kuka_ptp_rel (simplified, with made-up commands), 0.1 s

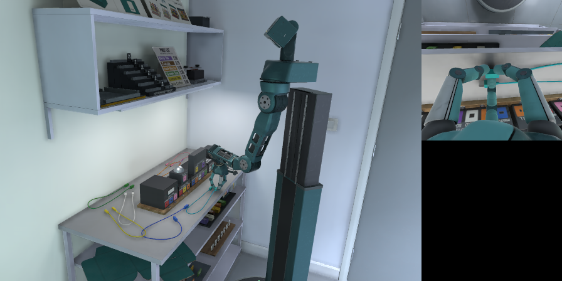R joints 71 12 82 -32 -94 -89, 167 -361 864, 14 2 -99, 95 28 14, 13, tips 0 -14 151, 11 7 150, -15 9 152. Torso joints 811. Base. Camera 837 1148 1671, -36 -88 -30, -93 37 4

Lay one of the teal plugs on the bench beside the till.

PTP_REL {A1 0.00, A2 0.02, A3 2.23, A4 -0.15, A5 -1.90, A6 -1.21}
GRIP(0.5)
